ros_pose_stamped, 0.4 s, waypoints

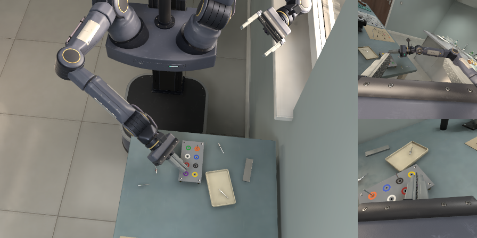R 649 143 53, 43 76 -48, 87 -49 0, 1. L 272 345 319, 73 -68 -7, -60 -69 41, 110. Camera 1257 160 1396, -51 -3 -86, -10 100 2
right_pose: {position: {x: 0.6493, y: 0.1427, z: 0.0533}, orientation: {x: -0.744, y: -0.434, z: -0.440, w: 0.256}}
right_gripper: {position: 0.0014}
left_pose: {position: {x: 0.2725, y: 0.3445, z: 0.3186}, orientation: {x: 0.722, y: -0.117, z: 0.569, w: 0.375}}
left_gripper: {position: 0.1100}

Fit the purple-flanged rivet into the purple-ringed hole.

right_pose: {position: {x: 0.6493, y: 0.1434, z: 0.0493}, orientation: {x: -0.743, y: -0.434, z: -0.440, w: 0.256}}
right_gripper: {position: 0.0043}
left_pose: {position: {x: 0.2725, y: 0.3445, z: 0.3186}, orientation: {x: 0.722, y: -0.118, z: 0.570, w: 0.375}}
